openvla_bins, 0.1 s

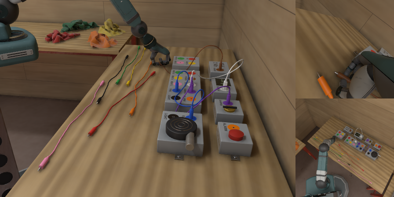R 64 -164 1368, -3 81 58, 98 -8 16, 2, tips 18 34 106, 18 59 107, 6 43 74. Base. Camera 481, 0 -89 -46

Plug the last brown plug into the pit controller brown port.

128 128 128 128 128 128 0 128 129 127 128 127 128 128 128 128 128 128 128
